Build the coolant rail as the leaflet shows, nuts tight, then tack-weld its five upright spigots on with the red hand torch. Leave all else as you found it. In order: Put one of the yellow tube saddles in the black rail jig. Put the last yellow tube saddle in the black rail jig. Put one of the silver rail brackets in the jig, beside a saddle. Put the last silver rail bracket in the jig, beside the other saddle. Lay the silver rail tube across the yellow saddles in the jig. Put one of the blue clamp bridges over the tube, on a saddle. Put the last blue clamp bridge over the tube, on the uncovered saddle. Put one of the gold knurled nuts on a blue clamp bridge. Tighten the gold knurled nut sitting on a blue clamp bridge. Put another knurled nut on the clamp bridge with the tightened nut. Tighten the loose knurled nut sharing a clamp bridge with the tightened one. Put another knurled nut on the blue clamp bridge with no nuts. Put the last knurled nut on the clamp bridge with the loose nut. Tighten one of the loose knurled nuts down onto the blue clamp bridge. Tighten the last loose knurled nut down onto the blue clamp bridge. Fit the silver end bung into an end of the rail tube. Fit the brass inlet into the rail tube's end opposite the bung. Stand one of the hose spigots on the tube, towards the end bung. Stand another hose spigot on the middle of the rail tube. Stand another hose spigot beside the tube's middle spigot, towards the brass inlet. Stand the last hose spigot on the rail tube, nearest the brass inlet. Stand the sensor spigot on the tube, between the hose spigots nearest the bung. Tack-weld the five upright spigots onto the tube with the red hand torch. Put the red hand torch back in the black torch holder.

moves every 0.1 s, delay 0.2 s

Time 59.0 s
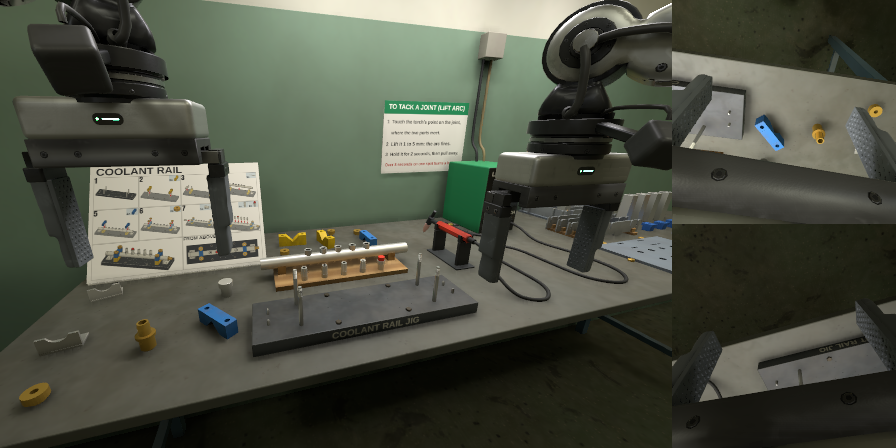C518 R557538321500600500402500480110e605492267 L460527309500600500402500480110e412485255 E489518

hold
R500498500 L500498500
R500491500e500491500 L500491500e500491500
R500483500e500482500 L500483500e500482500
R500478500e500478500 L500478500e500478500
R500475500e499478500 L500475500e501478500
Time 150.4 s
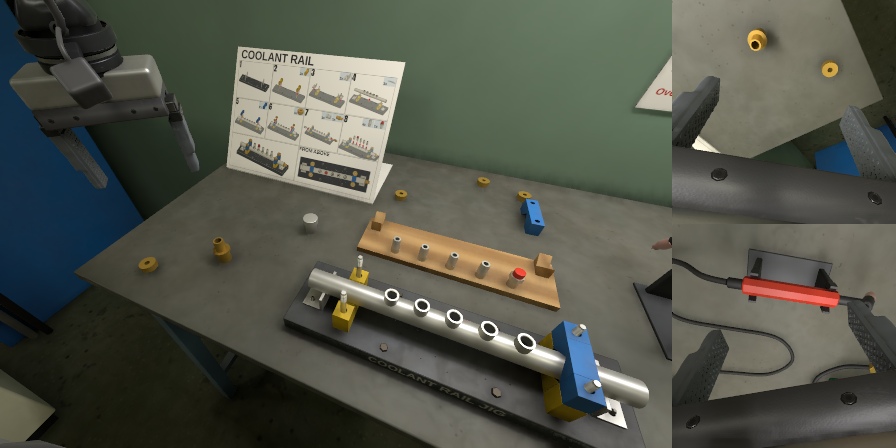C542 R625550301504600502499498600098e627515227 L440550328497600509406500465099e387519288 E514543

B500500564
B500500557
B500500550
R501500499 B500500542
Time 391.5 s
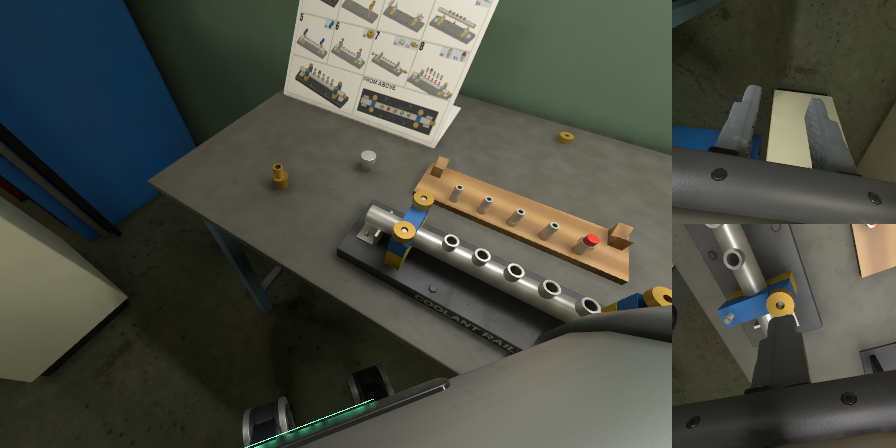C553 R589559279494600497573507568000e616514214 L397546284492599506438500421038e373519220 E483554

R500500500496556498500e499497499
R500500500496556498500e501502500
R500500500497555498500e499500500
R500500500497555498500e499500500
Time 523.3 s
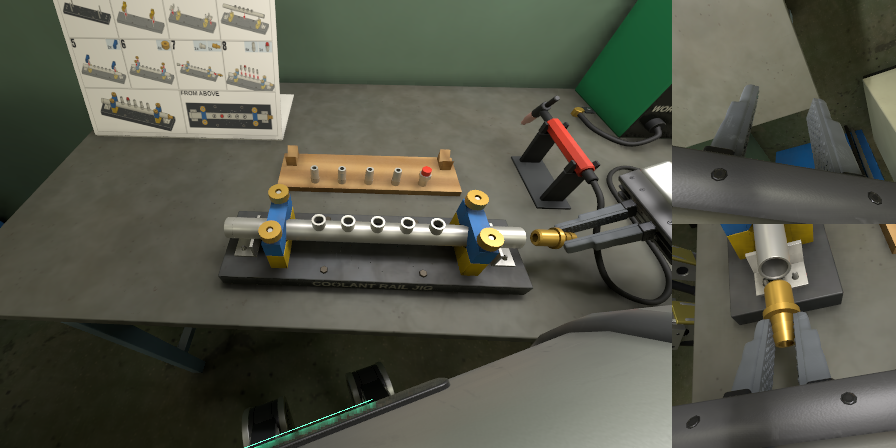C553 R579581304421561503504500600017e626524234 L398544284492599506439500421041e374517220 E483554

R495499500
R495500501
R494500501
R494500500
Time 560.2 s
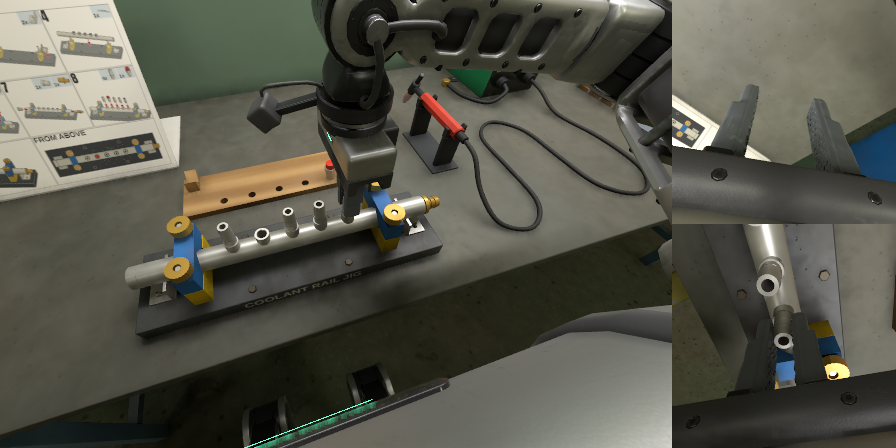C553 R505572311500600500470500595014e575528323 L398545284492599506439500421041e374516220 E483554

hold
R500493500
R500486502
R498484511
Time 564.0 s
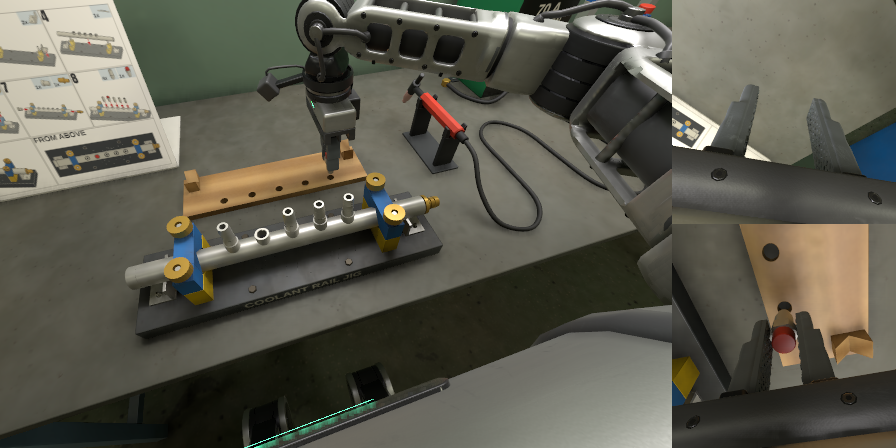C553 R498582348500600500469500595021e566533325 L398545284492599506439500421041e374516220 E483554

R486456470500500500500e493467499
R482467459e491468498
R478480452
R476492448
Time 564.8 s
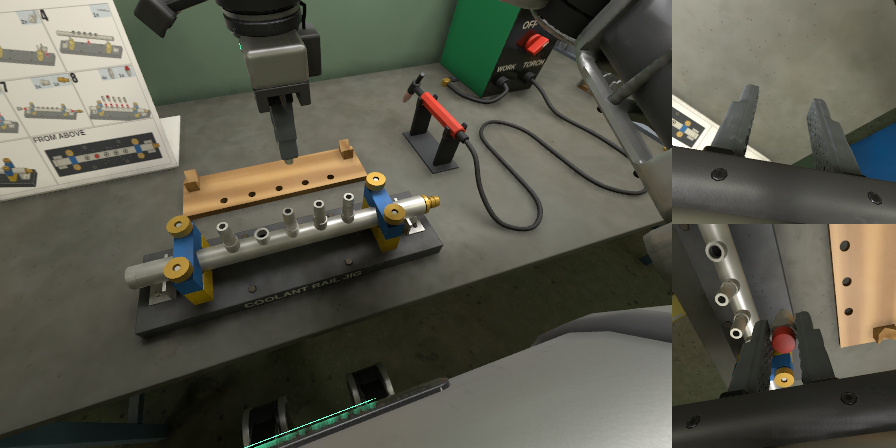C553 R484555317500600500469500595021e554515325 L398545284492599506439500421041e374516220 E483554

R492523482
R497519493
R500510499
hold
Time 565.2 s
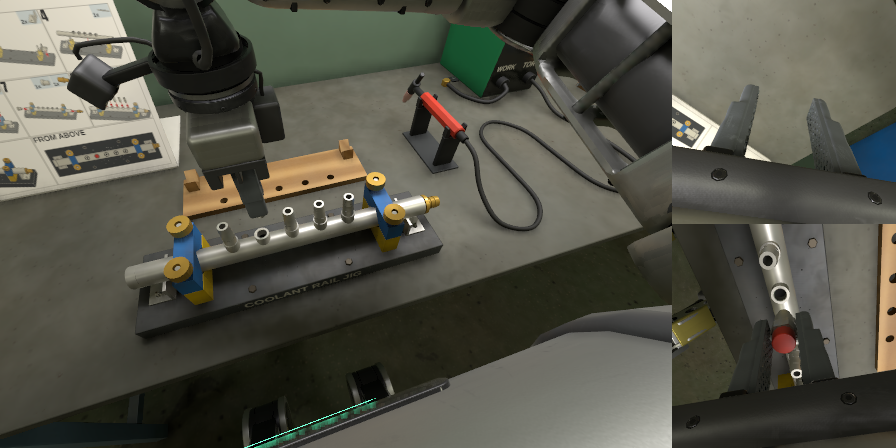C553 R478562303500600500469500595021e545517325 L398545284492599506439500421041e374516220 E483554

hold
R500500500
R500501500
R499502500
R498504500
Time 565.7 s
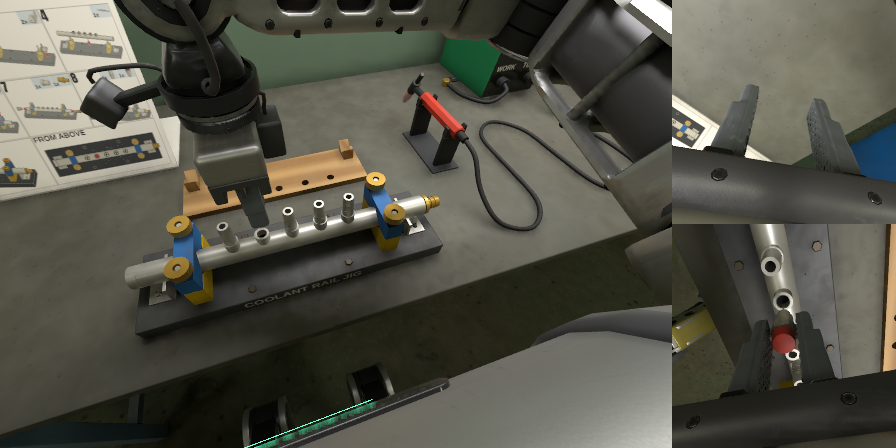C553 R478565302500600500469500595021e545518325 L398545284492599506439500421041e374516220 E483554

R498505499
R498505499
R498505499
R498505500
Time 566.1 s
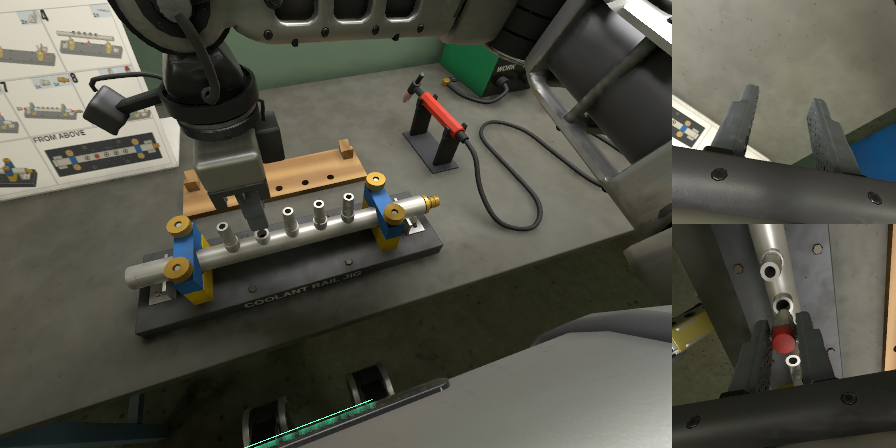C553 R477567302500600500469500595021e545519325 L398545284492599506439500421041e374516220 E483554

R499505500
R499505500
R500505500
R500505500
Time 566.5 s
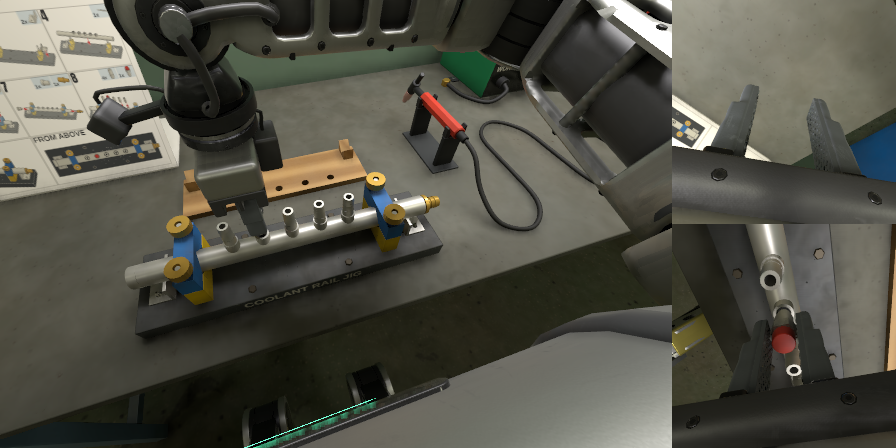C553 R476569302500600500469500595021e544520325 L398545284492599506439500421041e374516220 E483554

R500505500
R499505500
R499505500
R500504500
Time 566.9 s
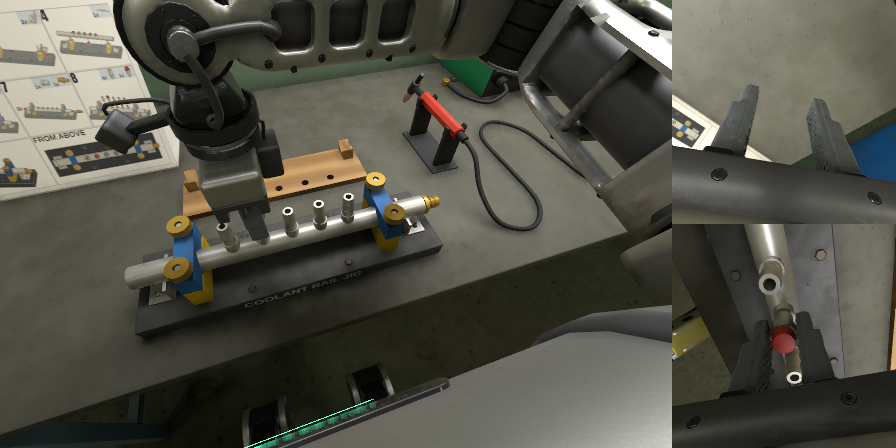C553 R476571302500600500469500595021e544521325 L398545284492599506439500421041e374516220 E483554

R500505500
R500500500
hold
hold
hold
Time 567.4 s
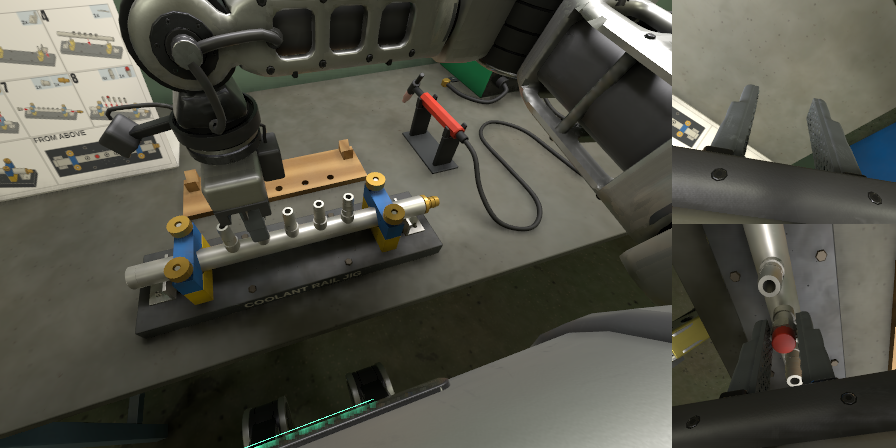C553 R476572302500600500469500595021e544522325 L398545284492599506439500421041e374516220 E483554

hold
hold
R499500500500500500510
hold
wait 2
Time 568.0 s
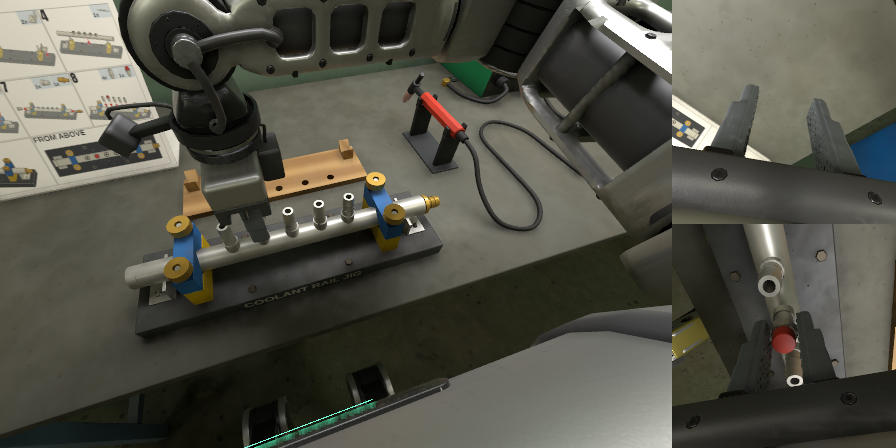C553 R476572302500600500469500595031e544522325 L398545284492599506439500421041e374516220 E483554

R500491500499500500507
R502482502499502500500
R512479512500508500500
R524482523500514500500
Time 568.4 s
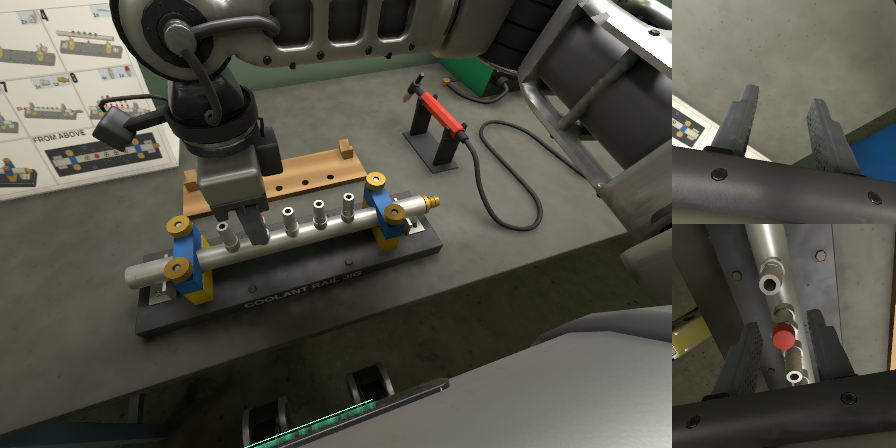C553 R476569302500600499470501595038e544521325 L398545284492599506439500421041e374516220 E483554

R535488533500520500500
R541494540500525499500
R543497543500527499500
R543498543500527500500
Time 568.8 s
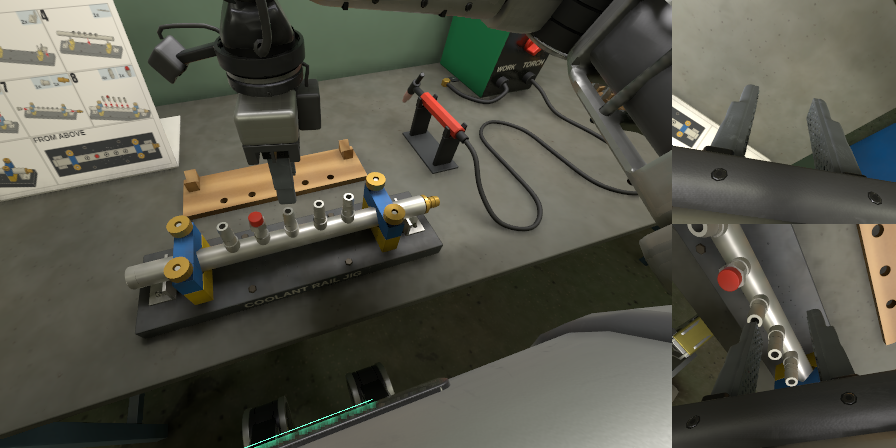C553 R488563314500600499494501600038e556518325 L398545284492599506439500421041e374516220 E483554

R544498542500526500500
R544498542500526499500
R543498543501527499500
R543498543501527499500
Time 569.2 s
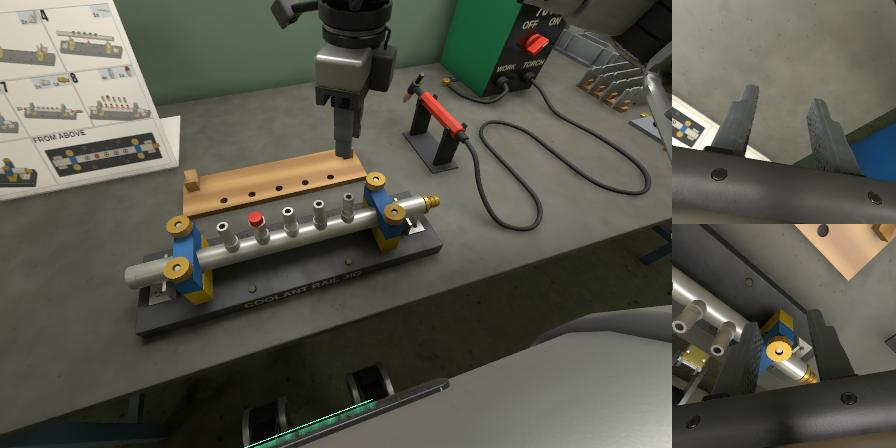C553 R507561333500600499535501594038e576519322 L398545284492599506439500421041e374516220 E483554

R543497542500526499500
R543497542500526500500e515497492
R543498543501526500500
R542497542501526499500
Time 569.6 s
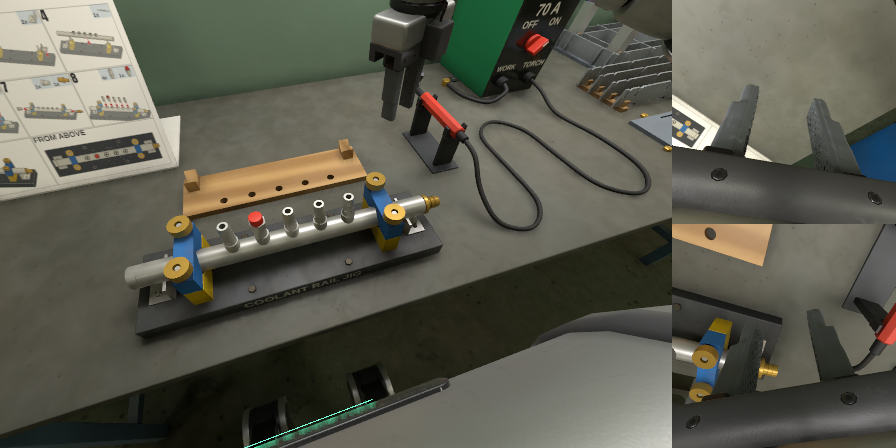C553 R527560352500600499570501571038e587520318 L398545284492599506439500421041e374516220 E483554

R539498539500524499500
R533499534501521500500
R522504523501514499500
R511509511501507499500
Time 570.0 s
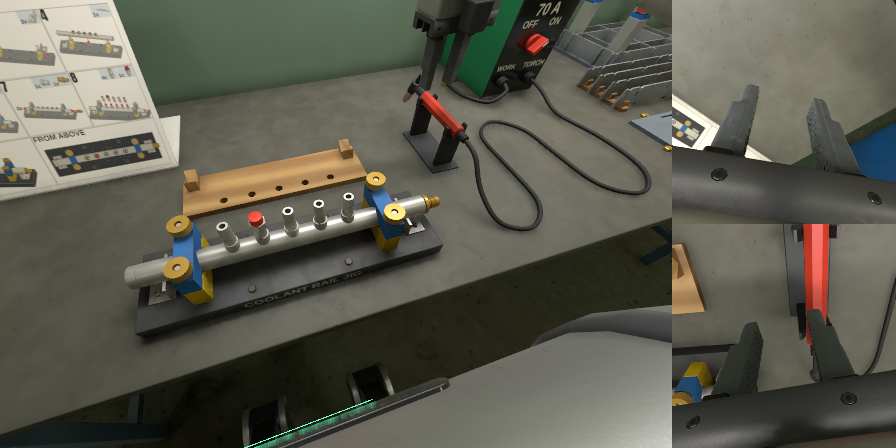C553 R543559368500600498590501543038e590519316 L398545284492599506439500421041e374516220 E483554

R503508504
hold
R499500500500500500500
hold
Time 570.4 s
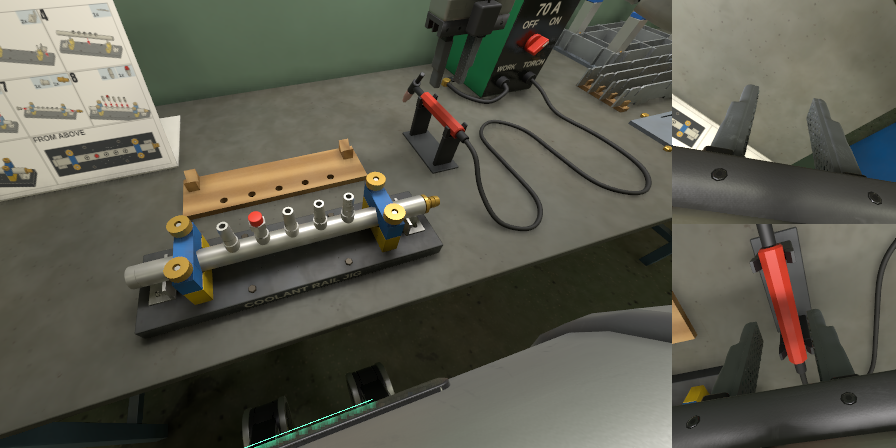C553 R550562375500600500595500530038e590520316 L398545284492599506439500421041e374516220 E483554

R499501500
R499506501
R499512501
R500519501500499500500
R500523500
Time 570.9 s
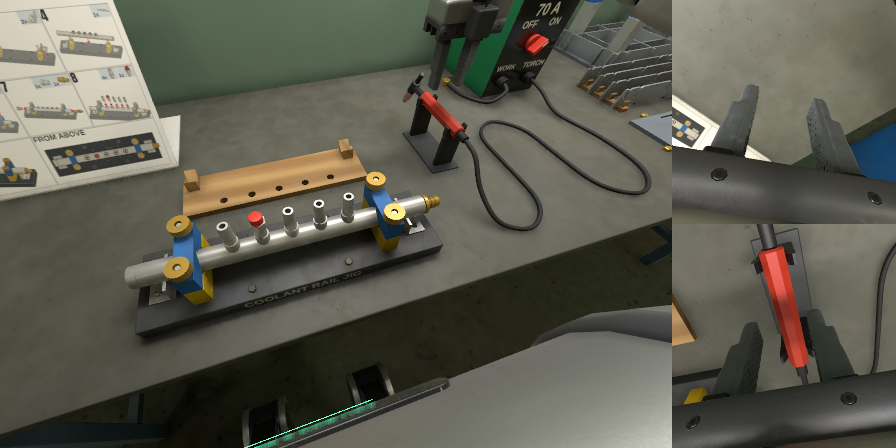C553 R549564375500600499595500530038e589521316 L398545284492599506439500421041e374516220 E483554

R500524500
R500522500
R500518500
R500513500
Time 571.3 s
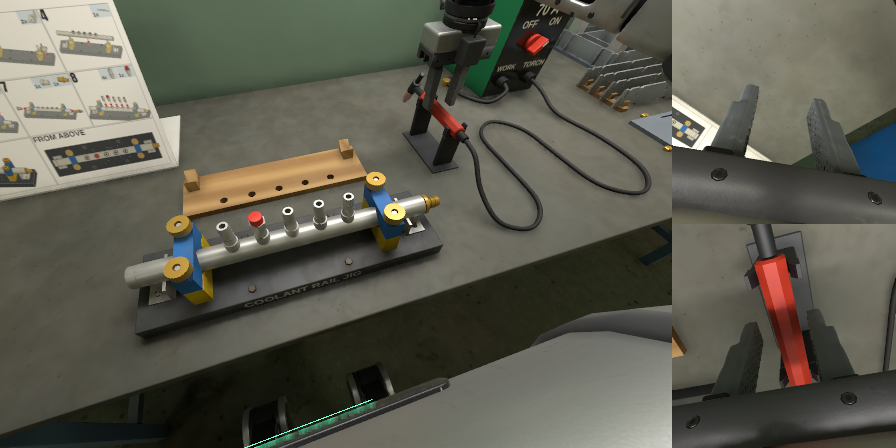C553 R549573375500600499595500531038e590525316 L398545284492599506439500421041e374516220 E483554

R500507500
R500502500
hold
R500500500500500500462
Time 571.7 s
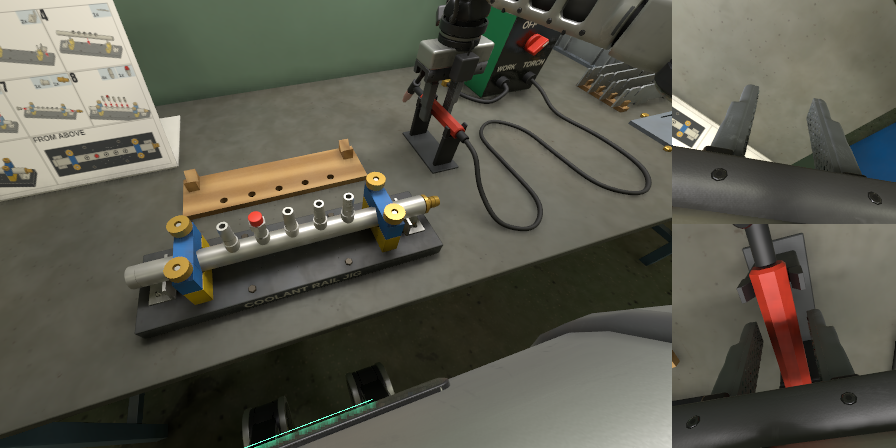C553 R549579375500600500595500531038e590527316 L398545284492599506439500421041e374516220 E483554

hold
hold
hold
hold
hold
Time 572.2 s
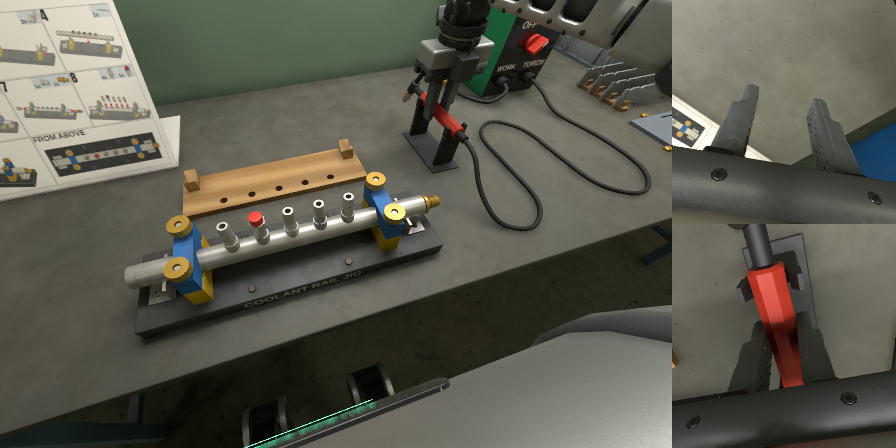C553 R549579375500600500595500531021e590527316 L398545284492599506439500421041e374516220 E483554

R500490500
R498480498500499500500
R490475487501495501500
R480475474501490502500
R471481462502485503500e512493492
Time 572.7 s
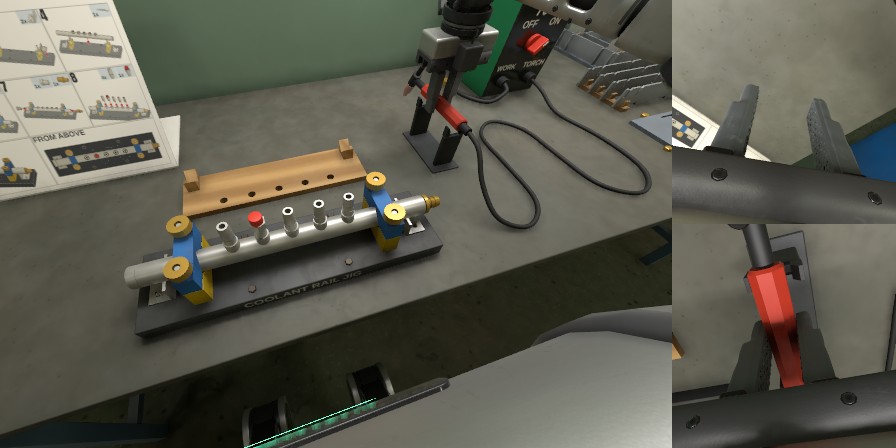C553 R548573374500600500595500532021e590525316 L398545284492599506439500421041e374516220 E483554

R465490453502481503500e510494493
R463494450501479504500
R462495450501480504500
R462494449502480504500
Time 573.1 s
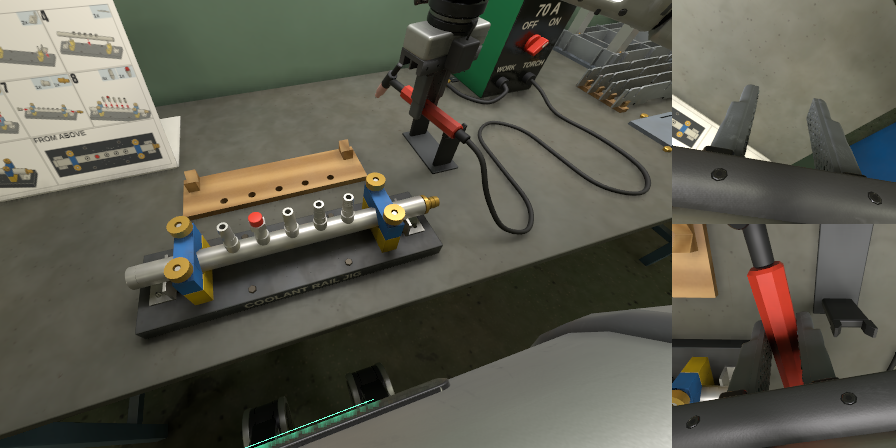C553 R535567356495600503584502555021e595522313 L398545284492599506439499421041e374516220 E483554

R462494449502479504500
R461494449501479504500
R461494449501480504500
R461494449502480504500
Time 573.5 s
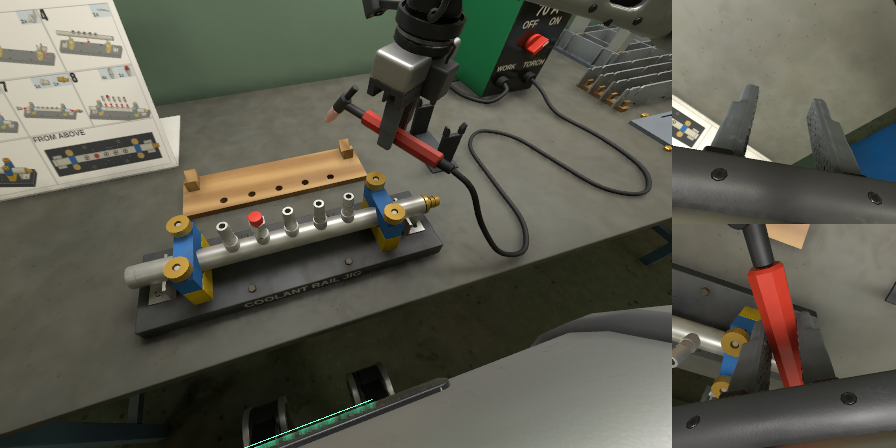C553 R519564334489599504562504578021e594522314 L398545284492599506439500421041e374516220 E483554

R461494449502479504500e472491514
R461494449501479504500
R462494449501480504500
R462494449502480504500
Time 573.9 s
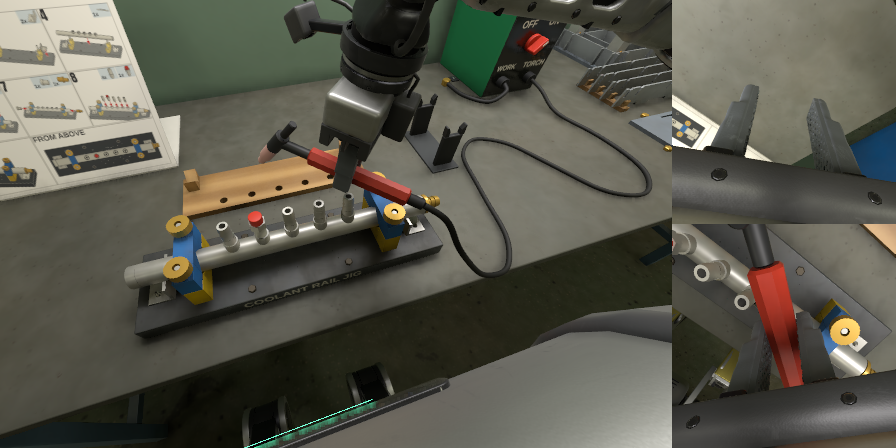C553 R502562311482598502534504594021e584520319 L398545284492599506439499421041e374516220 E483554

R462494449502480504500
R465494452501481504500
R469495458501483504500
R477496469501488503500
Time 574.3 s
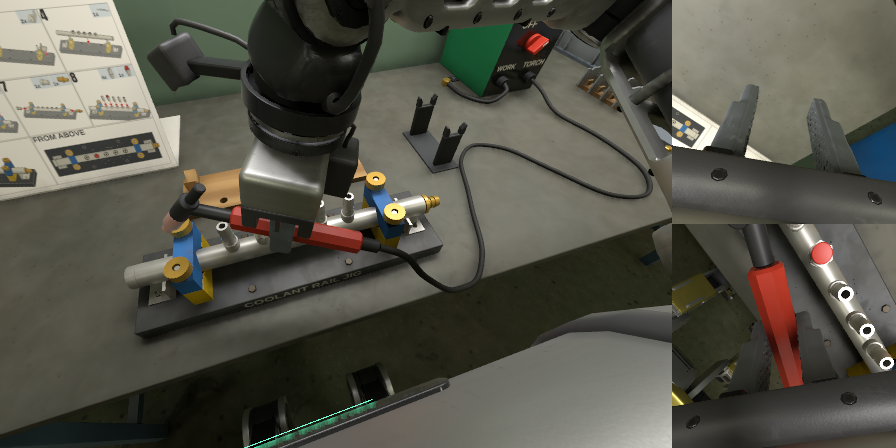C553 R485559288477597499504502600021e563516324 L398545284492599506439499421041e374516220 E483554

R485497480500492502500
R493498491
R498499498
hold
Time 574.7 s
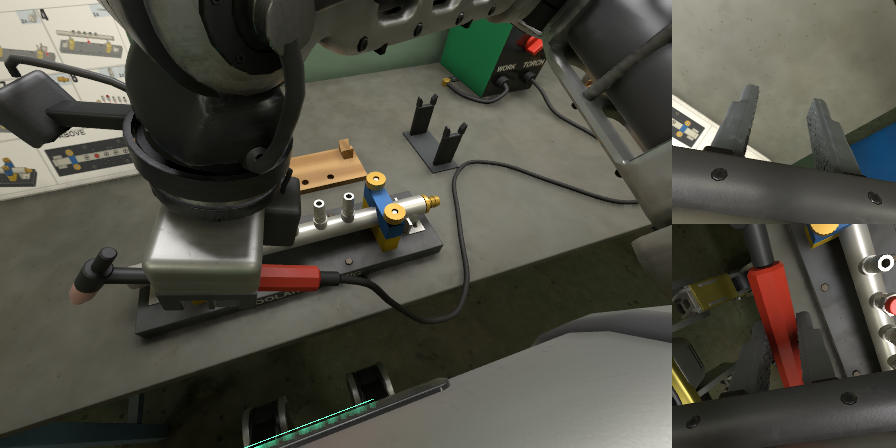C553 R477558276474596496487501599021e546513324 L398545284492599506439499421041e374516220 E483554

hold
B500500497
B500500487
B500500472
L501500501 B500500458
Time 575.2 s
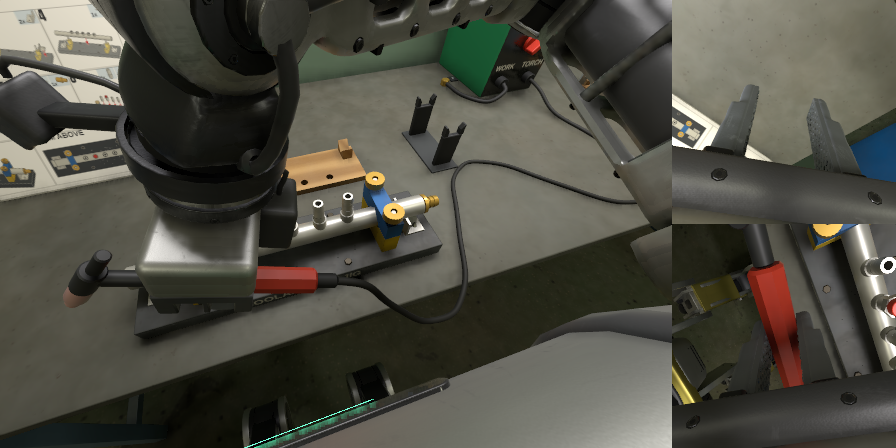C553 R476558276474596496487501599021e545513324 L398545284492599506439500421041e374516219 E483554

B500500447
B500500439
B500500433
B500500430
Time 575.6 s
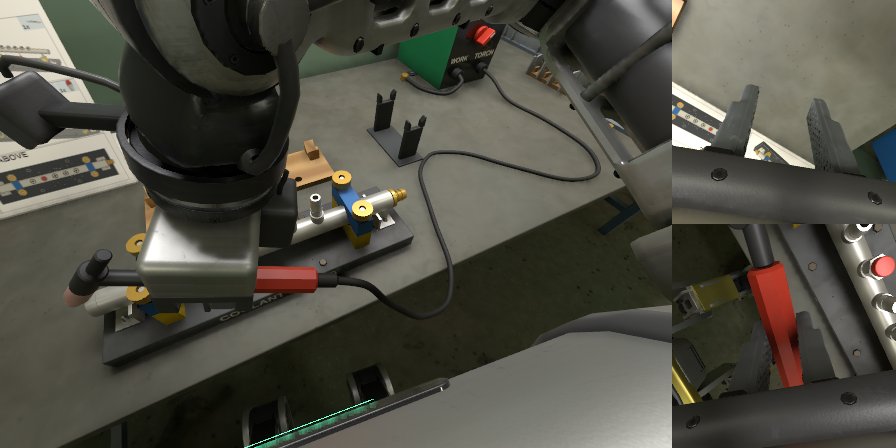C553 R476558276474596496487501599021e546513324 L398545284492599506439500421041e374516220 E483554

L501500501 B500500429
B500500433
L500500500 B500500439
B500500448
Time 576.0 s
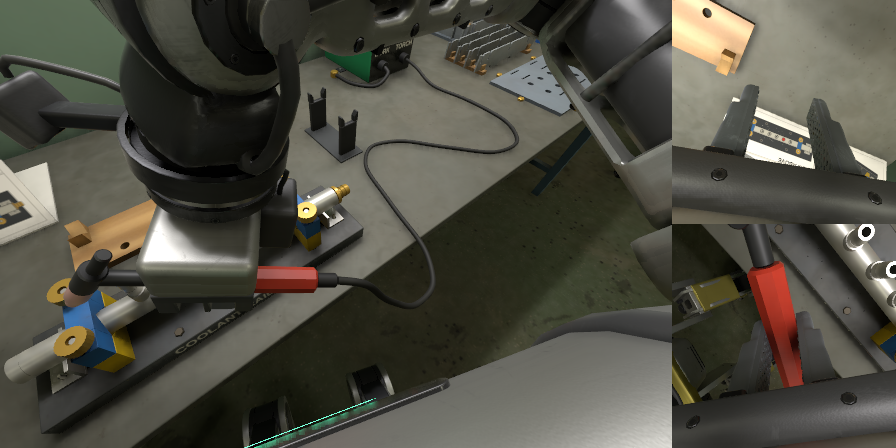C553 R476558276474596496487501599021e543513325 L398545284492599506439499421041e374516217 E483554

B500500460
L499499499 B500500473
B500500487
L499500499
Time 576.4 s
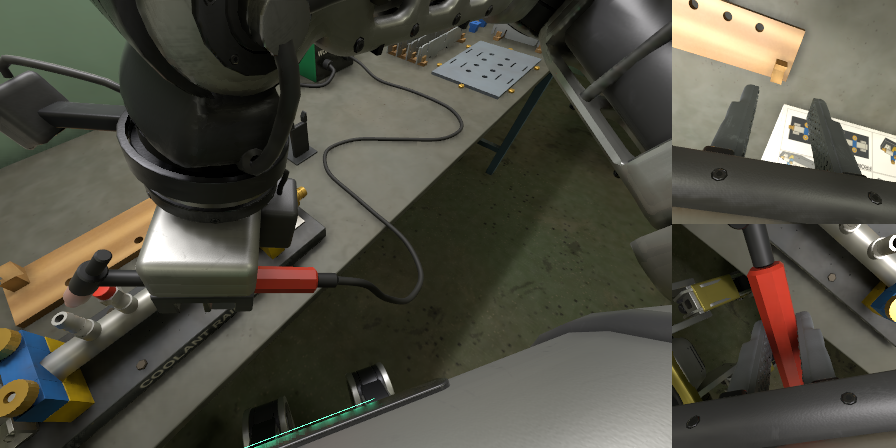C553 R476558276474596496487501599021e545513325 L398545284492599506439499421041e374516219 E483554

hold
hold
hold
R500507499
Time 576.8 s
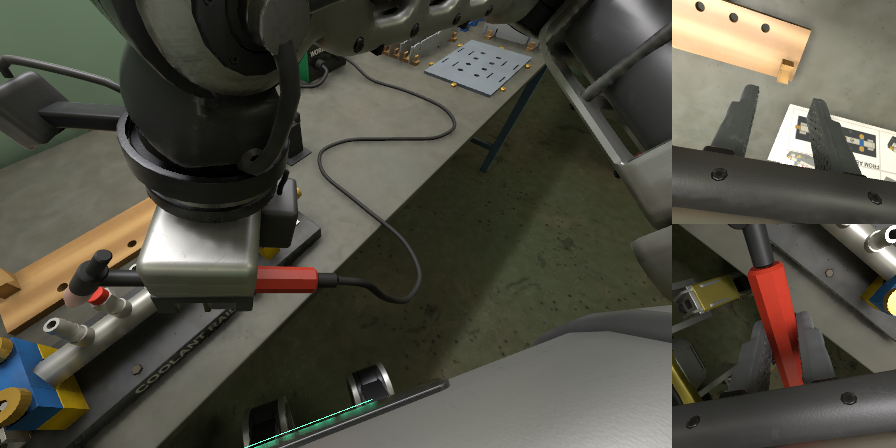C553 R476558276474596496487501599021e546513324 L398545284492599506439500421041e374516220 E483554

R498515498
R493522497501499500500
R489525496
R489521497
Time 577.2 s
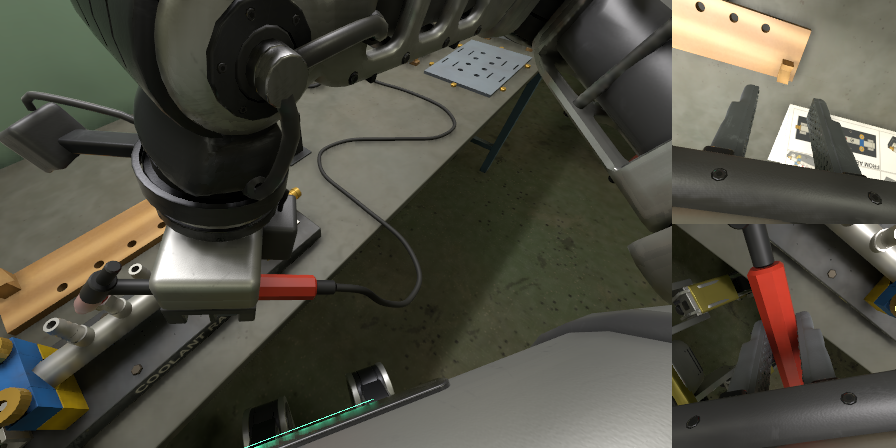C553 R476561276474596496487501599021e545515325 L398545284492599506439500421041e374516220 E483554

R490513498
R494506499
hold
hold
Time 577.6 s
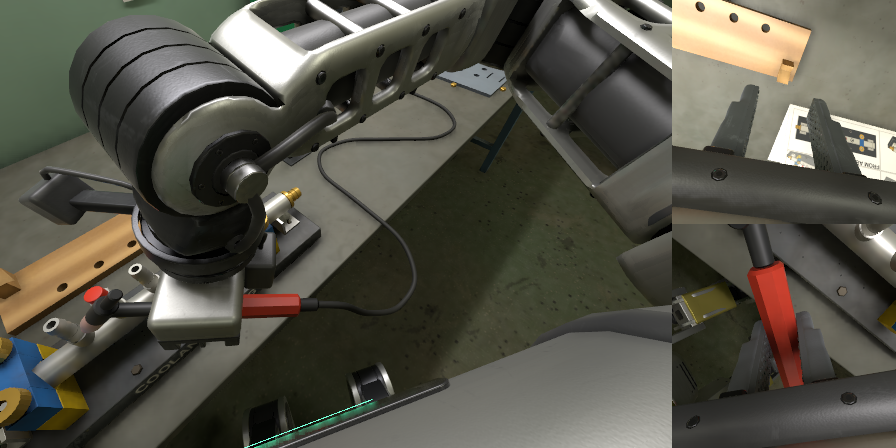C553 R471571274474596496486500599021e539519324 L398545284492599506439500421041e374516220 E483554

hold
E508500
E531499
E564498
E596497
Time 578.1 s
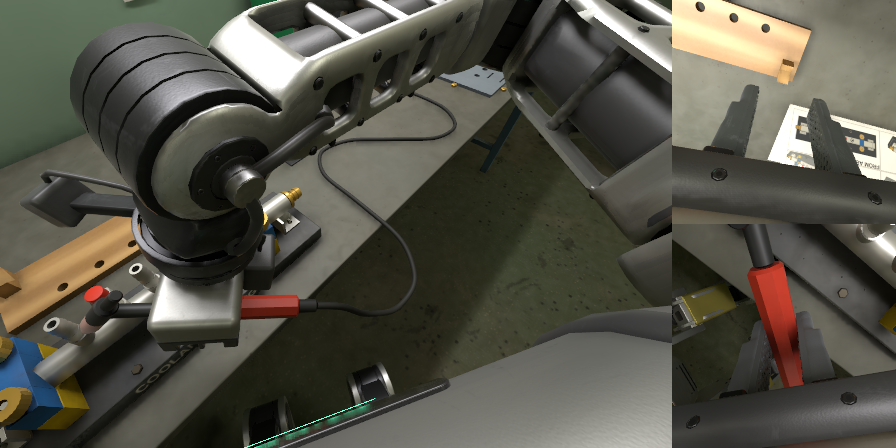C553 R471571274474596497487500599021e540520324 L398545285492599506438500422041e374516221 E483554

E619496
E628496
E622496
E600497
